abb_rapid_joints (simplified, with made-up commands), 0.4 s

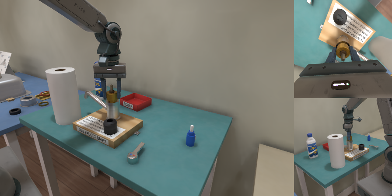R joints -14 12 -12 111 4 58 136, 489 29 131, 0 1 -100, -70 71 1, 41. Torso joints 434. Camera 101 -495 385, 69 61 -38, 67 -75 1
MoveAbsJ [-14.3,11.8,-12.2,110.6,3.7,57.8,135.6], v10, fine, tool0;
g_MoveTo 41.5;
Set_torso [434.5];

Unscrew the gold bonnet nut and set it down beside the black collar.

MoveAbsJ [-8.9,11.5,-5.8,110.6,1.7,58.0,85.2], v80, fine, tool0;
g_MoveTo 1.4;
